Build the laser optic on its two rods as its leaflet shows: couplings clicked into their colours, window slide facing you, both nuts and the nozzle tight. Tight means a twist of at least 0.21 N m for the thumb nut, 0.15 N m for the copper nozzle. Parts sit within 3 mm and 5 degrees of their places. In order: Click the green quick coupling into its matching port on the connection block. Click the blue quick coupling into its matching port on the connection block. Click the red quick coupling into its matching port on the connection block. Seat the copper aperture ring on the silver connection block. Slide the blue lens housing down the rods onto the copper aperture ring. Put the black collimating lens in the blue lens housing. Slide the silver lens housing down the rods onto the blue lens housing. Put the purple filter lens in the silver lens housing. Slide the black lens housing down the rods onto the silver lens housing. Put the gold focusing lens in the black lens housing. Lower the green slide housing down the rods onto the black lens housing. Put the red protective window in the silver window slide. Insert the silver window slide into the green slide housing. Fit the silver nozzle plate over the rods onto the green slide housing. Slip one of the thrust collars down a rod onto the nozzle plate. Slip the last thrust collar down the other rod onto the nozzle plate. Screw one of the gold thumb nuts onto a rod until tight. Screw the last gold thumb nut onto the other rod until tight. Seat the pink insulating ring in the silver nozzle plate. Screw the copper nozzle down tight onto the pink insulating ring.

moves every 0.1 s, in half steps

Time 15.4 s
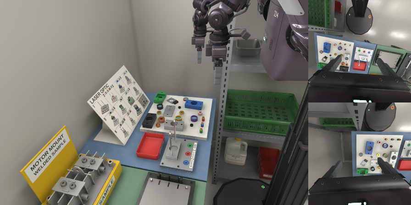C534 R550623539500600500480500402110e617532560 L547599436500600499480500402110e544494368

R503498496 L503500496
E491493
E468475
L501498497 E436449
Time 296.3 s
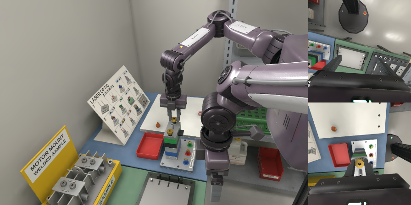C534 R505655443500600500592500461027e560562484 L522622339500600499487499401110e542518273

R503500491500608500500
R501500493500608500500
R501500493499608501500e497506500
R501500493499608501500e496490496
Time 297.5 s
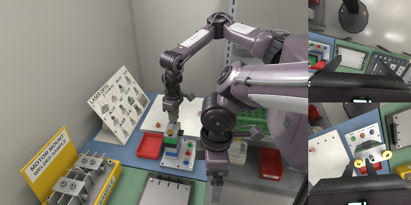C534 R504655442500600501448501415035e560564484 L522622339501600499487500401110e542518273

hold
R503498500
Re497490497
hold
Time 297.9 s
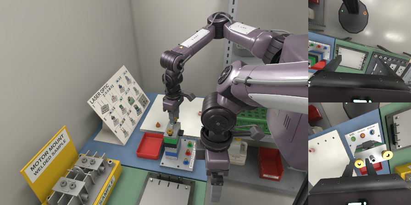C534 R505655442500600500448500415035e560563484 L522622339500600499487499401110e542518273

hold
hold
hold
R501498499500456500500
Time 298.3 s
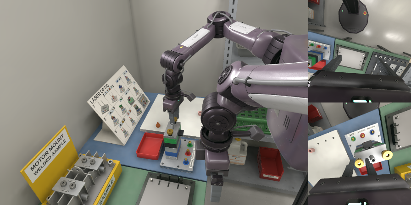C534 R505655442500600500452500412035e560563484 L522622339500600499487500401110e542518273

R501498499500410500500
R501498499500394500500
R501498499500394500500e496486496
R501498499500394500500
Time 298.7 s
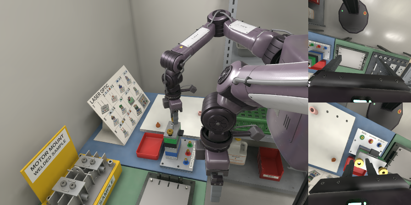C534 R504655442500600500528500404035e560561484 L522622339500600499487500401110e542518273

R503498497500394500500
R504500498500394500500e496486496
R501498499500394500500
R501498499500394500500
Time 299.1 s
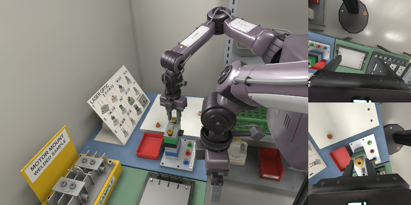C534 R504655442500600500584500445035e559558483 L522622339500600499487500401110e542518274

R503498500500394500500
R501498499499394501500e497484494
R503498497499394501500
R503498497501394501500
